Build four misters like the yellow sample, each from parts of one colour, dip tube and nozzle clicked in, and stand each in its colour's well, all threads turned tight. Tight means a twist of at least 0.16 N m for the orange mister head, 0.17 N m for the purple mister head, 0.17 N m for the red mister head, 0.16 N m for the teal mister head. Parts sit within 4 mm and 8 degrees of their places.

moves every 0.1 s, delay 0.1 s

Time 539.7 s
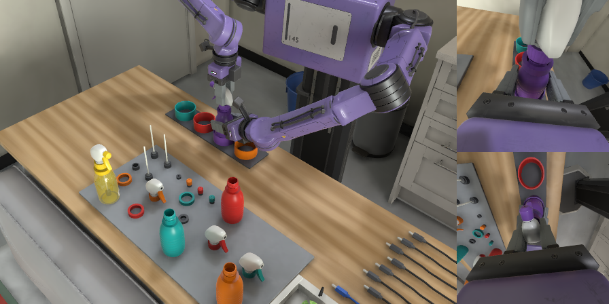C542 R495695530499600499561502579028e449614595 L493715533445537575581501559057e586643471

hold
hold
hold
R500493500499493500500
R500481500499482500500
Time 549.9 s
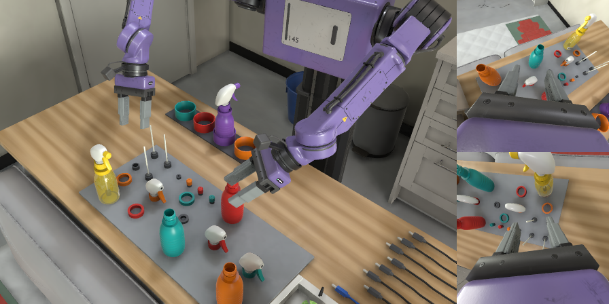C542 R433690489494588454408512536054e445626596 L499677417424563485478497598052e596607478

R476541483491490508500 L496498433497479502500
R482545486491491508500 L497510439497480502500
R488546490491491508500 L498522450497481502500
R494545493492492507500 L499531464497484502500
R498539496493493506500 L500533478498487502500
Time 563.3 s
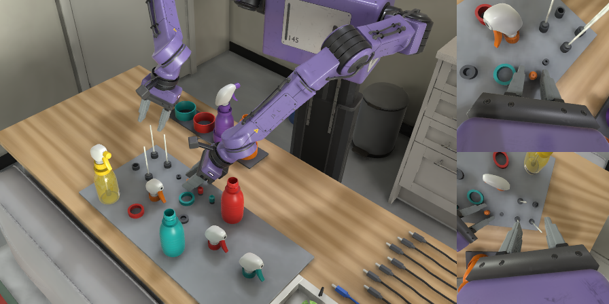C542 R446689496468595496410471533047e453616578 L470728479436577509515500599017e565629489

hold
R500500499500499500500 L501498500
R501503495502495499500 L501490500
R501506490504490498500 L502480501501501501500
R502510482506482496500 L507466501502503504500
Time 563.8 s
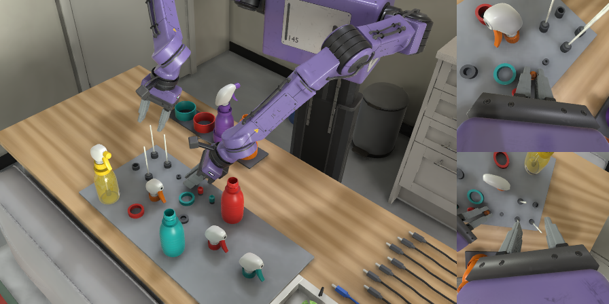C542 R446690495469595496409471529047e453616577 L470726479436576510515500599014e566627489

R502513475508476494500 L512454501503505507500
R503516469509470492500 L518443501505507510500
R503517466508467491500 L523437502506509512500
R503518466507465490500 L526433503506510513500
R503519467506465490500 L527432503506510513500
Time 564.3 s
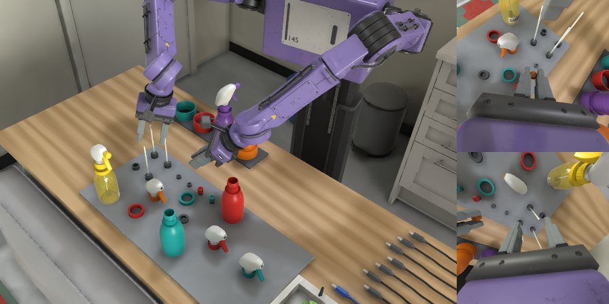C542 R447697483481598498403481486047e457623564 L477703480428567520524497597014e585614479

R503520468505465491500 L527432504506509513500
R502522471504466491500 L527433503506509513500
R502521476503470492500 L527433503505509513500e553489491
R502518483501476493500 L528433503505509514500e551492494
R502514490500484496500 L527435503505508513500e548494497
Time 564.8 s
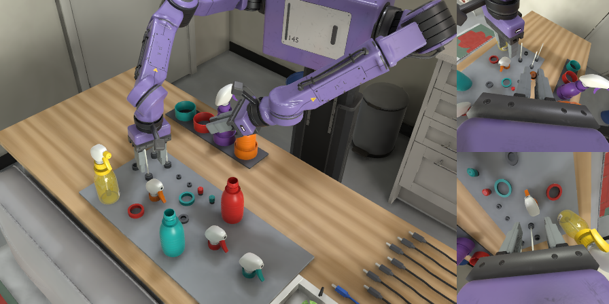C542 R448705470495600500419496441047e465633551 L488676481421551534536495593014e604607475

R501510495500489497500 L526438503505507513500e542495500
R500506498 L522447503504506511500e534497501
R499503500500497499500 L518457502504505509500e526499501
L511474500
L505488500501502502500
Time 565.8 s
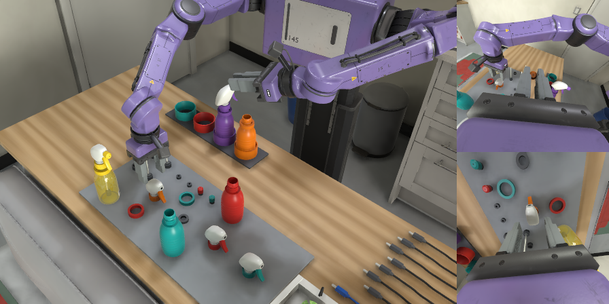C542 R448710468500600500431500428047e468638548 L500647482417531546548497588014e624605475

R500530500
R500541501
R499540500
R499528500
R500514500500500501460
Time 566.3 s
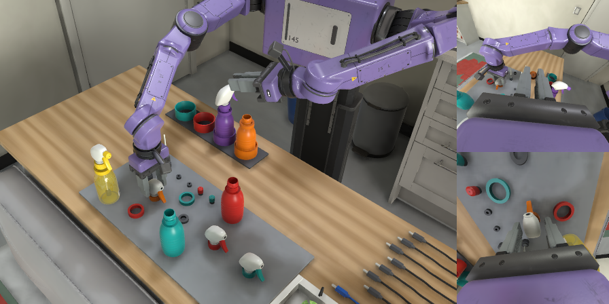C542 R448725468500600500431500428047e471648545 L500647482417531546548497588014e624605475

R500503500500500501460
R500500501500500500460
R500500500500500500490
R500498500500500500490
R500489500500500500490
R500477501500502500500
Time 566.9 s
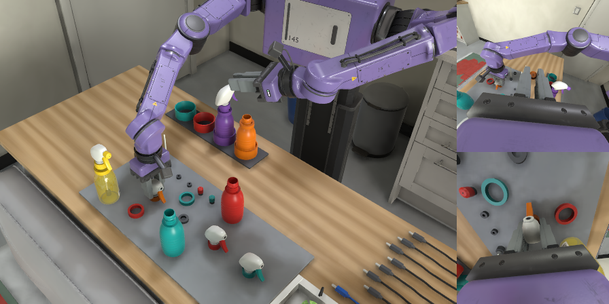C542 R448726468500600500431500428028e472648545 L500647482417531546548497588014e624605475

R500461503500510500500
R500449505500519500500
R500442512500526499500
R500441520500529499500
R498447532500530500500
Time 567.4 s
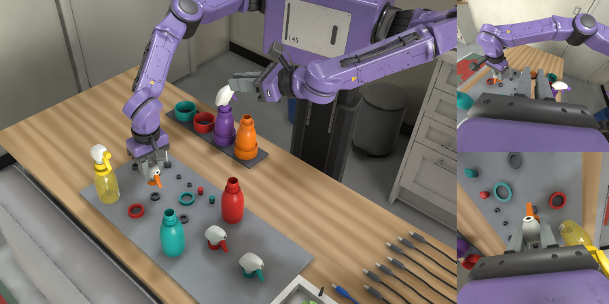C542 R448706470499600500416499446028e464633553 L500647482417531546548497588014e624605475

R498456541500529500500
R497471542500525499500
R498484537501520499500
R499495524501513499500
R500502512501508500500
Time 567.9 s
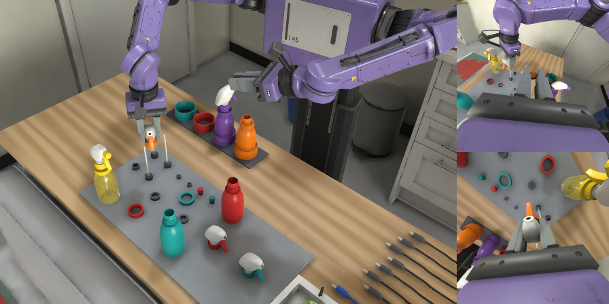C542 R447690487500600499401499483028e454622570 L500647482417531546548497588014e624605475

R500505504
R500504502500502500500
R500503501 L500500500
R500501501500501500500
hold
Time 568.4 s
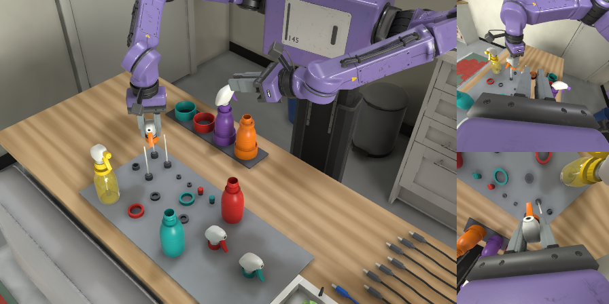C542 R447692489500600500401500489028e453622571 L500647482417531546548497588014e624605475

hold
hold
R494502497
R488505495
R486507494
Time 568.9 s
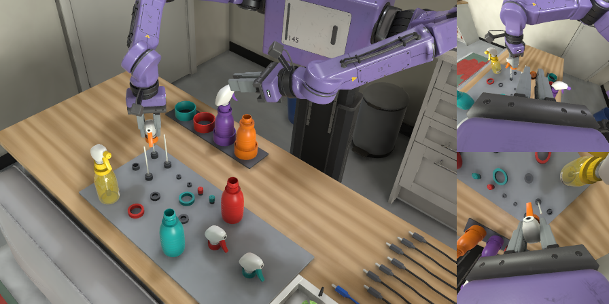C542 R446692488500600500401500489028e454623570 L500647482417531546548497588014e624605474

R488508494
R492506496
R496505498
R499505499
R500508500
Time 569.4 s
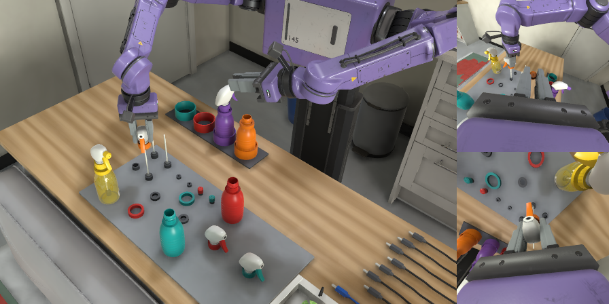C542 R442695486500600500401500489028e454625568 L500647482417531546548497588014e624605474

R500512500
R500516500
R500518500
R500521501
R499523501
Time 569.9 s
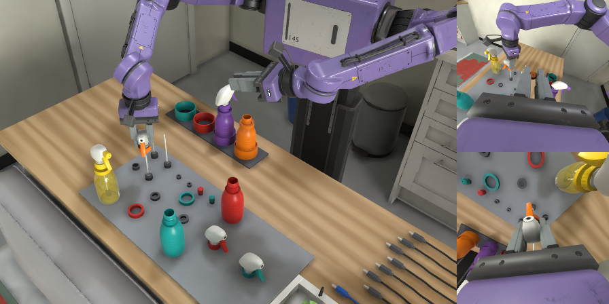C542 R442698486499600499401499489028e454627567 L501646483417531546548497588014e624605474

R498520500 L495503497501500500500
R497511500501500499500 L490505496502500502500
R497500500501499498500 L484506497503501504500
R499485499499496497500 L477508499504501507500
R504470500497491495500 L473509502505502509500
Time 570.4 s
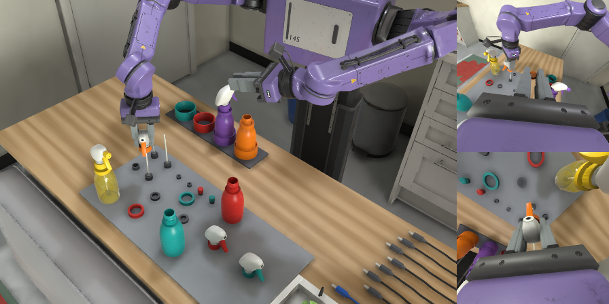C542 R442698486499600500401499488028e454626568 L498648482416527547548497587014e622609472

R517461503492480491500 L471509505505502511500
R529461506488470487500 L470509506506502513500
R537465509484463485500 L468511506506502514500
R540468509481461485500 L466513505507502514500
R539472508479463486500 L468513505506501512500
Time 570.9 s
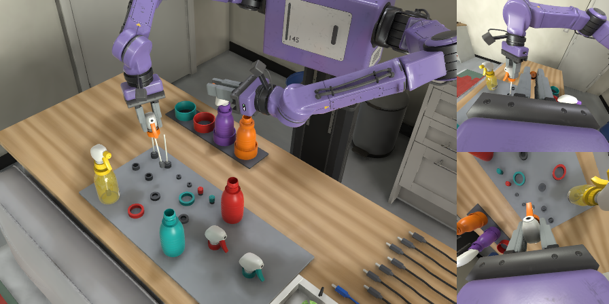C542 R450684488515598489411508456028e450623577 L486652484415510552552498585014e612622467

R536474508479467489500 L473512506506501511500
R530479507483475492500 L481509506504500508500
R523484506487482494500 L488506505503500506500
R515491504492489496500 L494503503502500504500
R508495501495494498500 L496502501
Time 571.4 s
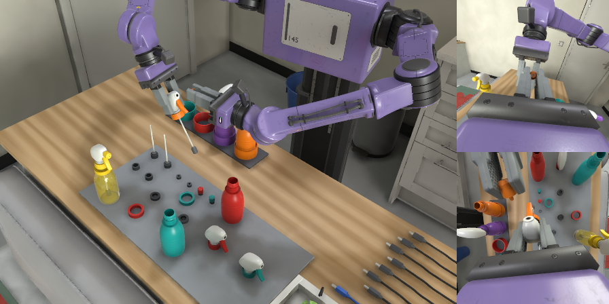C542 R465673491539588473443501418028e446626590 L474657487416492553554500584014e600638466

R503498500498497499500 L498502501
hold
hold
hold
L498498501500500501500
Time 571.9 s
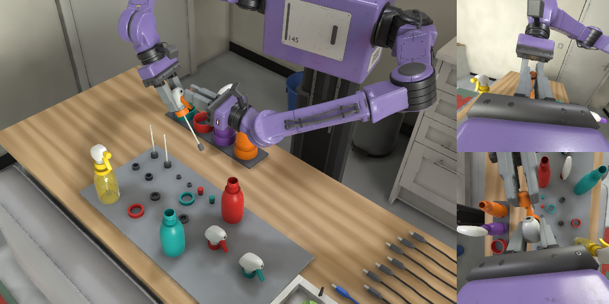C542 R467672491542587472446499416028e446626590 L473657487416490553554500584014e600639466

L495496502
L493497503501501501500
L493498504
L495500503
L497501502
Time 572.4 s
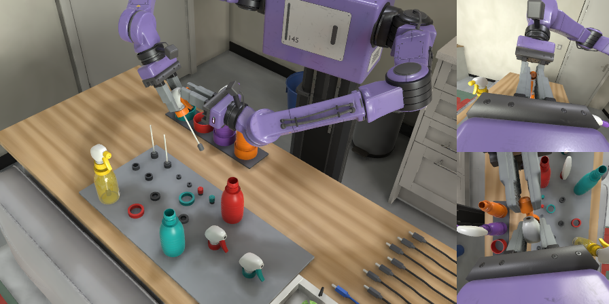C542 R467672491542587472446499416028e446626590 L471656489417489554555500584014e597639467

L497502502
L495504504
R502498499 L493506504
R505496497 L492507505500499500500
R508493496 L492507506
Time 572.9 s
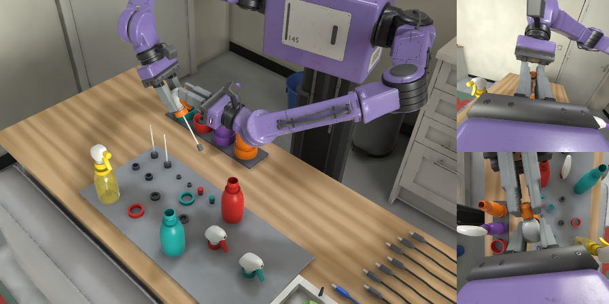C542 R466672491542587472446499416028e446627590 L469657489417488554554500584014e595641468

R511491495 L492508507
L492507507
L493507507
R507494499 L495505506
R505497500 L498503504
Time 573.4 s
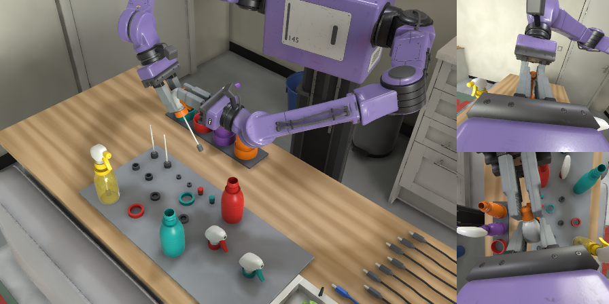C542 R466672491541587473445500416028e446626590 L469657489417487554554500584014e595642468

R503498501 L500501502
R501499501 L502499500
R500499501
hold
hold
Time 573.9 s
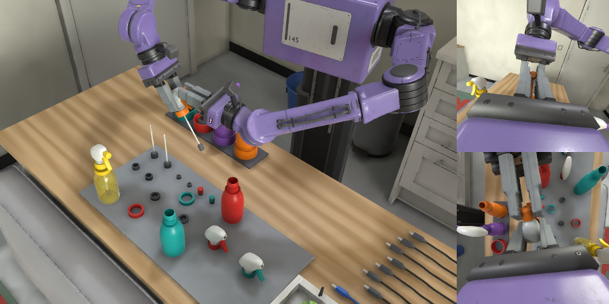C542 R467672491542587473446499416028e446626590 L469657490416489554554500584014e596640468

L501500499500500500526
hold
hold
hold
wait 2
L508496495
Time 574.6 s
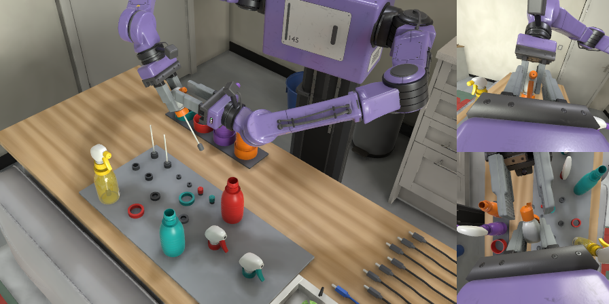C542 R467672491542587472446499416028e446626590 L470657489416489554554500584040e596640467

R501500501499499500500 L517494490
R506498503498495503500 L527495487499501499500
R513495506497489507500 L535500488498502498500
R521492510495479512500 L545511490497502497500
R528490514494471515500 L553523493497503496536
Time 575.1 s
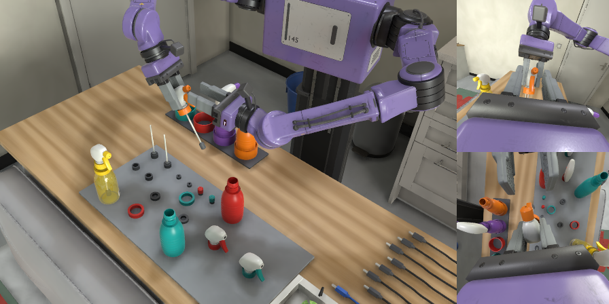C542 R470670493539589474458492410028e446625591 L482657484417492555555500584040e607637465

R534488517493465517500 L556534499496504495500
R537487519494462518500 L554541505495505494500
R538486520495459518500 L547548514494505493500
R537486520496458517500 L539552521494505492500
R537487520497457516500 L532556528494506492500
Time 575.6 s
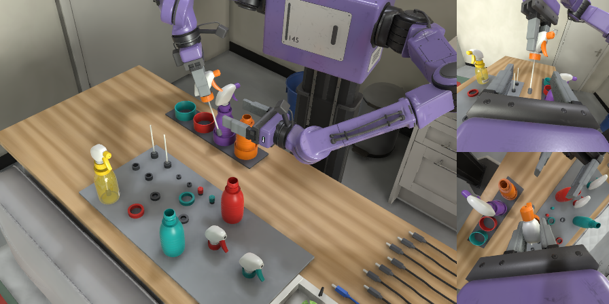C542 R487665502525596485521479404028e449617590 L505676487420504560560501580076e624637464

R538487520498457515500 L527558532493506492500
R538487520500457514500 L523560535493506492500
R538488520501457513500 L520559535493506491500
R538491520502458511500 L518555533494505492500
R536495519503460510500 L515548528495504493500
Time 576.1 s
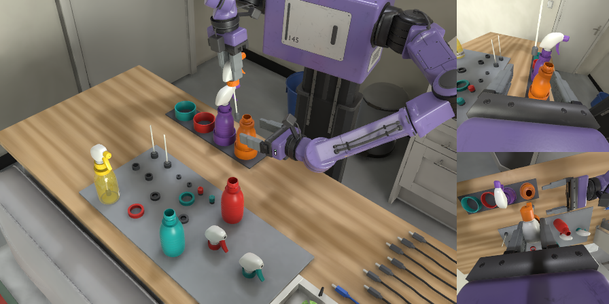C542 R502659510511599494575488435028e453609586 L514700501426518565566501575076e624641464

R526499514503469507500 L510536520496503495500
R516503509503480505500 L504524512
R507504504502490502500 L500512506499501498500
R502504502501495501500 L499506503
hold
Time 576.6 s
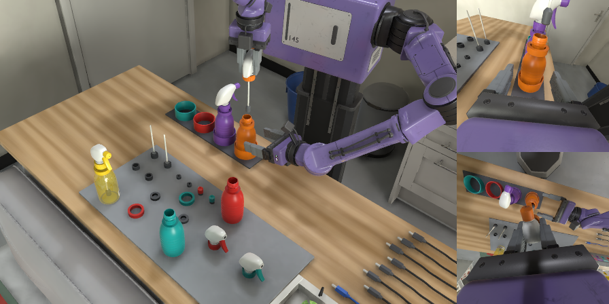C542 R512660515502600501595498468028e458603580 L518713508430525567569500573076e621646464

R501501500500499500500
R501500500
hold
hold
hold
R499504500499500501500 L492501507
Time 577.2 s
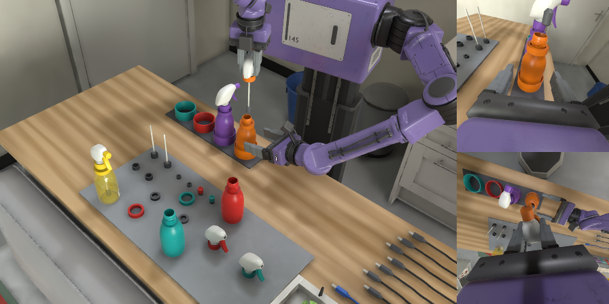C542 R512660515502600501595498469028e459604580 L518713508430525567569500573076e620645464

R499510500498500502500 L484503515
R500521501 L479504522499501500500
R499531500 L478504522
R499544500 L484503516
R499551500 L491502508500499500497
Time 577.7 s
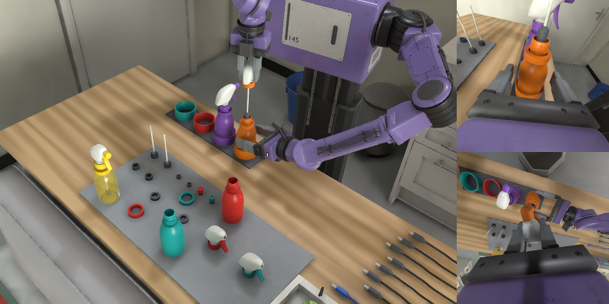C542 R511669515500600500595500469028e457607578 L510714516431526567570501572076e612649464

R501551500 L497501503
R501545500
R501533501 L500499500500500500497
R500521501
R500511501 L500500500500500500497
